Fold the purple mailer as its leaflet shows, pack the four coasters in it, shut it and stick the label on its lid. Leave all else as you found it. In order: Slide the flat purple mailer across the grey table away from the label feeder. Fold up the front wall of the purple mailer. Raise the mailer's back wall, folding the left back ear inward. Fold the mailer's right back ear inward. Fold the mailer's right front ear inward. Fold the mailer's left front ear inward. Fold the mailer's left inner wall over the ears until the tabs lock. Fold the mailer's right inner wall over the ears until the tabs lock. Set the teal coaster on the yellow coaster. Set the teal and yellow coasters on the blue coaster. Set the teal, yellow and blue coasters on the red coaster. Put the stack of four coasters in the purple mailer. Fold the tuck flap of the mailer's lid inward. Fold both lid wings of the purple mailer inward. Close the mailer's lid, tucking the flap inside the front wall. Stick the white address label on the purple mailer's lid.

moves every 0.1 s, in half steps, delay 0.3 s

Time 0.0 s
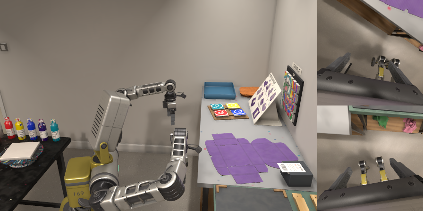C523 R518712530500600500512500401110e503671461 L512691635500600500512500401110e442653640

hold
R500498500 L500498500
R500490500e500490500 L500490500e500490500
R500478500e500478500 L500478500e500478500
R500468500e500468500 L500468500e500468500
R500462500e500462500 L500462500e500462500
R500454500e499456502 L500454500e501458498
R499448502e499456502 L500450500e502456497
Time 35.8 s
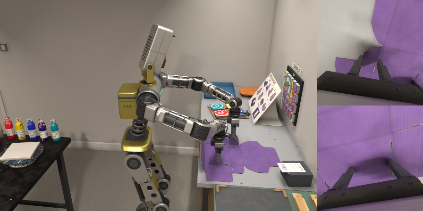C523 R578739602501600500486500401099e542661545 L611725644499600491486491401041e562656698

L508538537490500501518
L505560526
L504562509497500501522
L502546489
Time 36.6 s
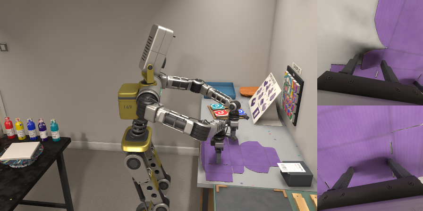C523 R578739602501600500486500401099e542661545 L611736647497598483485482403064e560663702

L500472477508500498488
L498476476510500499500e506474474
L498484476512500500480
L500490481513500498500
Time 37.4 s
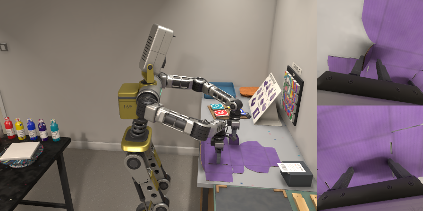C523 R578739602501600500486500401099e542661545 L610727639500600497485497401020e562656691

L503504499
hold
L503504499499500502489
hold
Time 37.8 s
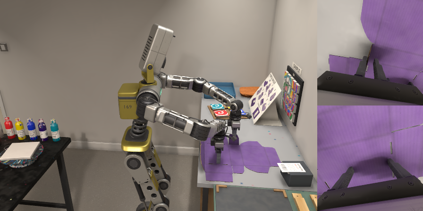C523 R578739602501600500486500401099e542661545 L610727638500600500485500401020e562655689

hold
hold
hold
hold
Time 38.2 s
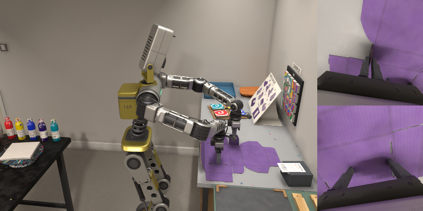C523 R578739602501600500486500401099e542661545 L610727638500600500485500401009e562656689

L502502501502500501497
L503502502
hold
L503502499500500500497
L498500499499500497500
L492496502500500496500
L479494504499500495507
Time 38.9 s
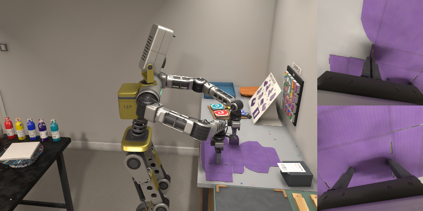C523 R578739602501600500486500401099e542661545 L610727638500600500485500401002e562656689

L467492504499500495500
L456492504499502495500
L451498504499502495507
R500530493 L449508504499504495500
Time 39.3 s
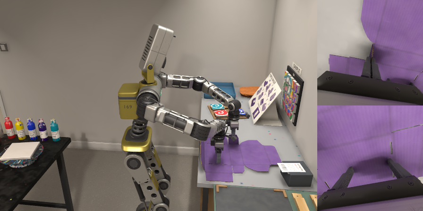C523 R578739603500600500487500401099e542661545 L608726639507600499486500401003e562653696

L449516504500504493500e496494530
L450526503499504495500e497500521
L454534503498502496500e496508519
L459540503499502495500
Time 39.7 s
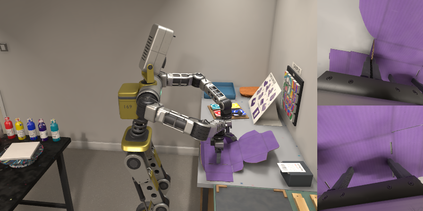C523 R578739603500600500488500401099e542661545 L600725640517599498486500401003e561651705

L464544502500504496500
L472546500500504496500
L479544499498502499500
L487540499500502507500
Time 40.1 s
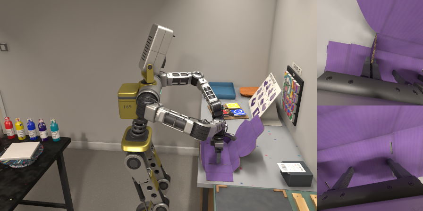C523 R578739603500600500488500401099e542661545 L592729641525597497486500401003e561652708

L492538498503504518500
L498538496
L501538498502502508500
hold
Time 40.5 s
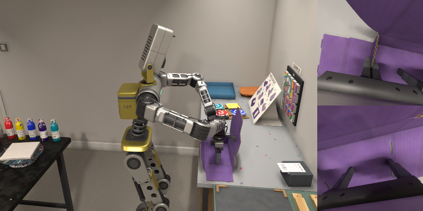C523 R578739603500600500488500401099e542661545 L588735642526597496486500401003e560655708

L504526498
hold
hold
R490496471498516499511 L503526499
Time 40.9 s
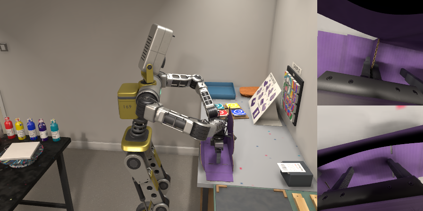C523 R578739603501600500488500401099e542661545 L587738642522598497485500401003e560657708

R480466444502528497500 L502526501500500500500
R478460412506538494500
R471478388508544495500
R477494375511548497500e405482409
R486498371513552498500e403484424
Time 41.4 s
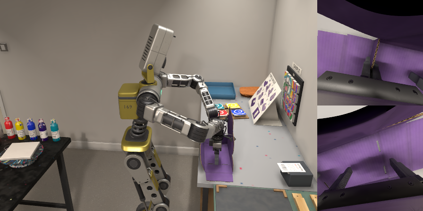C523 R574733591503600501470502405110e535658533 L587738641522598497486500401003e560657708

R499500373514554499500e411488442
R510502385515552502500e429490460
R550502420513540501500e486496492
R584502464509526501500e535508519
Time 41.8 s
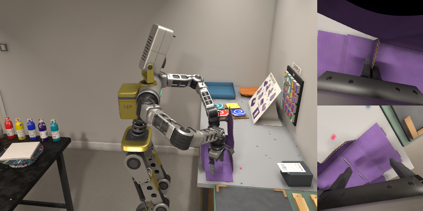C523 R570732564507599509436512424110e514654516 L587738641522598497486500401003e560657708

R570504507505512499500
R530508532504502498500
R505506531
R494504522
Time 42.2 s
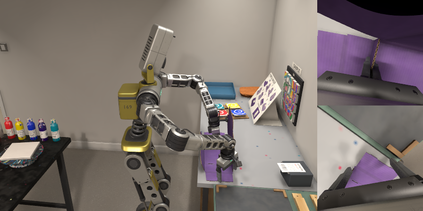C523 R583732554510598515421517441110e516655517 L587738641522598497486500401003e560657708

R476502516497500498500
R461502514495500497500
R457502521492496493500
R461504530489492491500
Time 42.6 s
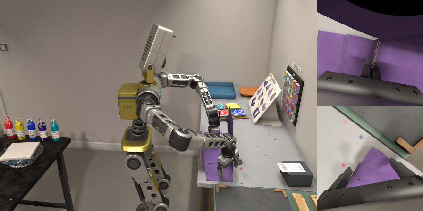C523 R581732559511598515422518441110e516655517 L587738641522598497486500401003e560657708

R476506540483478485500
R496508549477464477486
R515508569474452473500e545508527
R530506586473446475462e567510544
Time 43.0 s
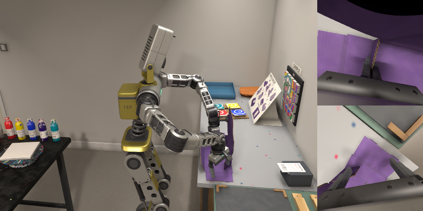C523 R573733566519598507428519433110e513655515 L587738641522598497486500401003e560657708

R545504589474448477500e576512557
R549504585475452483460e575512566
R553500578479456492460e568504566
R555500568484466500470e559500565
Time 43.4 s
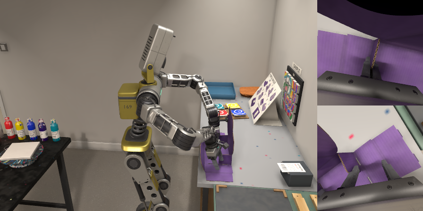C523 R578734583537593499462514408060e526658524 L587738641522598497486500401003e560657708

R544500543488482500500e542496551
R531502518493494500500
R519502504495500501500
R504502498499500502500
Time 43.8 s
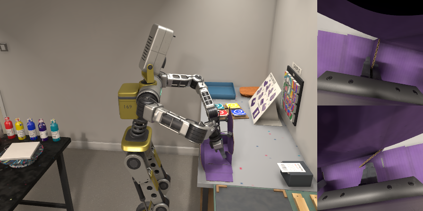C523 R589733597541591496487502401000e539658538 L587738641522598497486500401003e560657708

R476502486508500502500
R451502469512498507500
R451502450511498516500
R464504435509498524500
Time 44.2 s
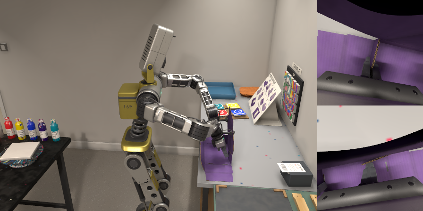C523 R588733597540592496487502401000e538658537 L587738641522598497486500401003e560657708

R487502420508500530500
R495502415505500535500e474476473
R455506422498500538500
R407510433492500537500
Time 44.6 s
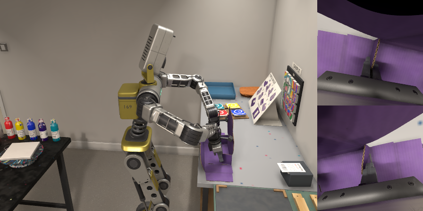C523 R580733583524597503487507401000e528655526 L587738641522598497486500401003e560657708

R384510445493500524500
R386508458
R391508488
R405506523e464498483
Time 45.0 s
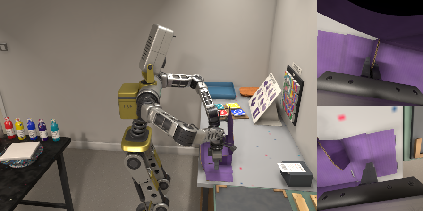C523 R563734568501600501486501401000e518652518 L587738641522598497486500401003e560657708

R446506552
R491504567
R514504548
R523502516
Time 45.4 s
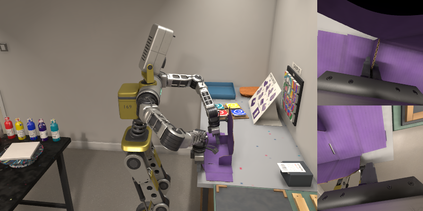C523 R543735571501600500486500401000e510652513 L587738641522598497486500401003e560657708

R533496492
R543488482
R552484487
R558484500
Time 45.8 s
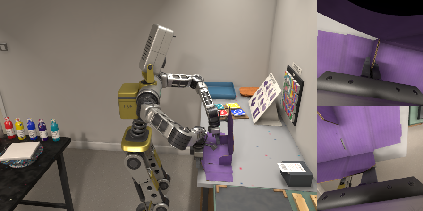C523 R548735576500600500486500401000e517653517 L587738641522598497486500401003e560657708

R561488518
R559492533
R547496546e553496541
R534498555 Le501508491
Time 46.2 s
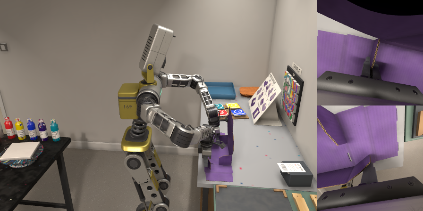C523 R559732576500600500486500401000e522652520 L587738641522598497486500401003e560657708

R523502555
R510508553
R498514550
R489516549
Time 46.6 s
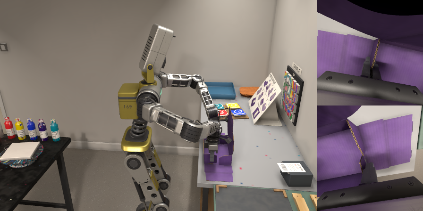C523 R567731587500600500486500401000e532652529 L587738641522598497486500401003e560656708

R483516541
R482514531
R484512519
R488508512
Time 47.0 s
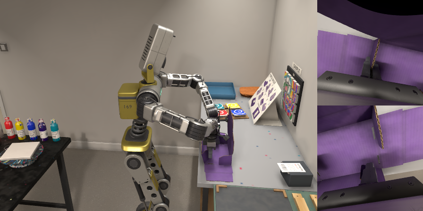C523 R565734598500600500486500401000e537655536 L587738641522598497486500401003e560656708

hold
R504500498
R520492477
R534484455
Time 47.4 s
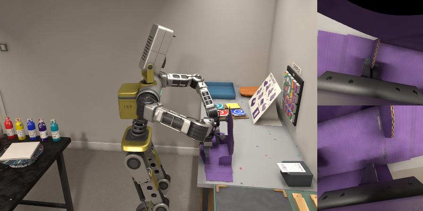C523 R562735601500600500486500401000e538656537 L587738641522598497486500401003e560656708

R528484437
R511486430
R484490421e448480446
R469486419499500495500
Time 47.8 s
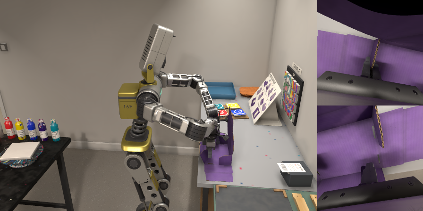C523 R566732592500600500486500401000e535654532 L587738641522598497486500401003e560656708

R505460445495500469500
R551438481490500443530
R560448508488500430500
R547474523491500434500
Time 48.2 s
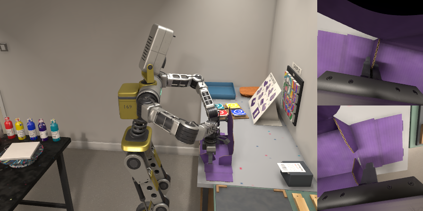C523 R564727577511599499486500401000e522650520 L587738641522598497486500401003e560656708

R529500538494500455500
R519514546497500477500
R512514535499500490500
R505508515
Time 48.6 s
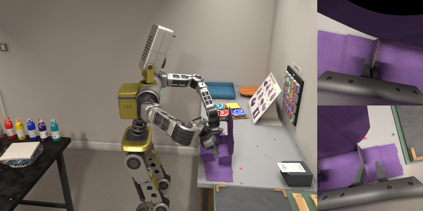C523 R574720581553584492486500401030e522652520 L587738641522598497486500401003e560656708

R503504502
hold
hold
hold
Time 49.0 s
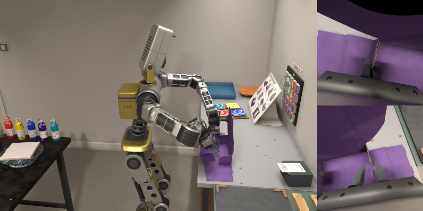C523 R575721586557582492486500401030e526655524 L587738641522598497486500401003e560656708

hold
hold
R504504500
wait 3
R501530498e504508505
R500556500e505522508
R500558500e504528509
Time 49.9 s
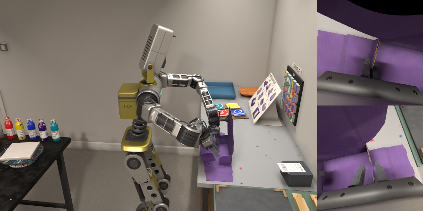C523 R575721586557582492486500401030e526655524 L587738641522598497486500401003e560656708

R503548499e504522509
R508534498
R515518498
R517510499
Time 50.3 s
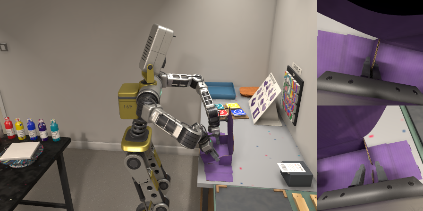C523 R575731586557582492486500401030e527660526 L587738641522598497486500401003e560656708

R517508499
R518508497
R518508497 L502524501
R517508499 L502512501
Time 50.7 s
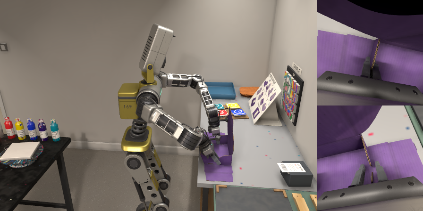C523 R577735586557582492486500401030e528661527 L587738641522598497486500401003e560656708

R515510498 L502500501
R511512497 L502498501
R504516498500500500470
R500520500
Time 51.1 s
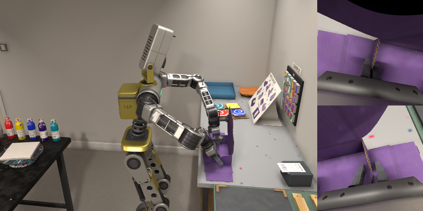C523 R581736585556582492486500401030e529661528 L587738641522598497486500401003e560656708

R496522502
R496522500
hold
hold
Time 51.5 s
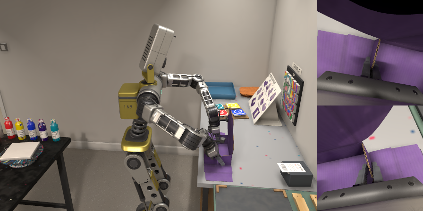C523 R583737586556582492486500401003e529662528 L587737642521598497485500401003e560656708

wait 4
L503498499
hold
R496522500498498499500
hold
hold
L507494500498498499528
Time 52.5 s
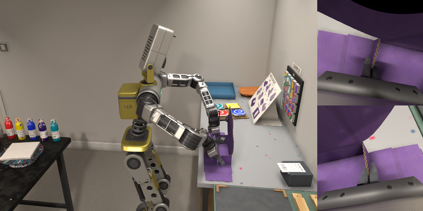C523 R583737586556582492486500401003e529662528 L587737642521598497485501401003e560656708

L511490497499498497500
L509486482498498492500
L497490466497500486500
L496494456496500479500
L500500453496500479500e505504464
L508502451498500485500e505506456
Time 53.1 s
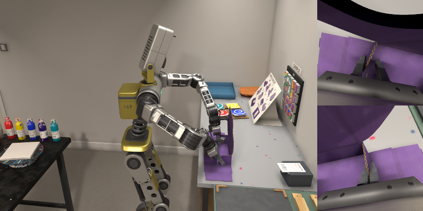C523 R583737586556582492486500401003e530662529 L589735639526597497486500401031e561655706

L519502453499500490500e504504454
L524502460
L527502470
L524502479
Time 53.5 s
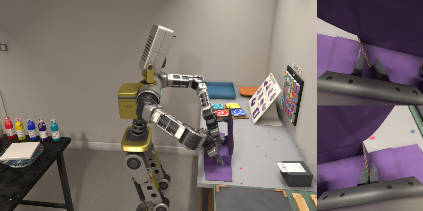C523 R583737586556582492486500401003e530662528 L589734629539592495486500401031e562656697

L516500489
L510500494
L502502501
L484502511502500501500
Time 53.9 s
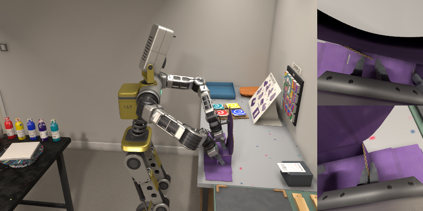C523 R583737586556582492486500401003e530662528 L594735623540592495486500401031e562657692

L459502522502500508500
L439502520501500517500
L431504517503500523500e499496521
L441504540504500528500e498492534
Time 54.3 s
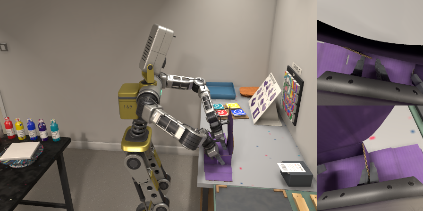C523 R583737586556582492486500401003e530662528 L591735624538592495486501401031e562657694

L465502567505500531500e495490560
L488502591505500531500e488492579
L509502606504500528469e482490585
L529498612503500523500
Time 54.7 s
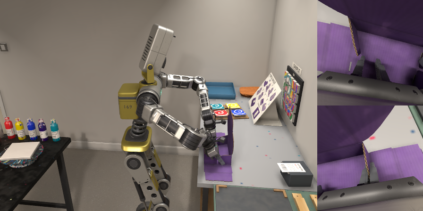C523 R583737586556582492486500401003e530662528 L578735632521598497486500401031e561655703

L532498610503500518500
L488502595
L432506576
L401506541e466492561
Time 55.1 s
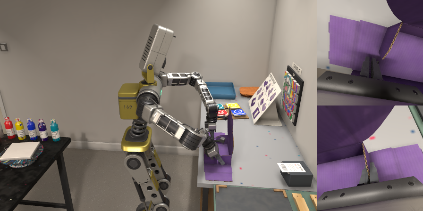C523 R583737586556582492486500401003e529662528 L581734655502600499486500401000e556654721

L399504505e484496527
L433504465
L471504439
L508504447
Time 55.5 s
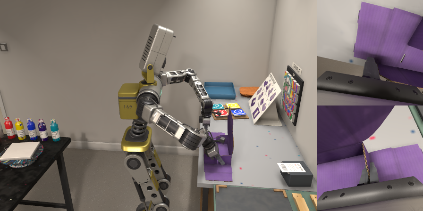C523 R583737586556582492486500401003e529662528 L566735669500600500486500401000e550653733

L531504475
L542502492
L544500496
L546498490
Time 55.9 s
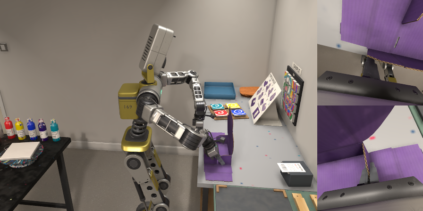C523 R583737586556582492486500401003e530662528 L561736659500600501486501401000e554655725

L548498482
L545500471e515496467
L539502458
L530500450
